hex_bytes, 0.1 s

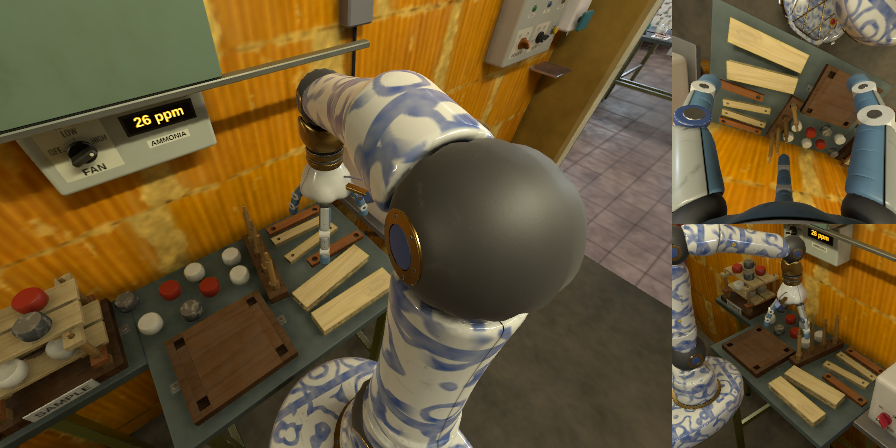R -17 445 421, 0 100 0, -88 0 -47, 142, tips 0 -82 147, 71 41 147, -71 41 147. Base. Head -28 46. Camera 1567, 0 73 69, 100 0 0

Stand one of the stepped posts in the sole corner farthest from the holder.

8008008008008008000008008008008008008008008008008977DD803800800
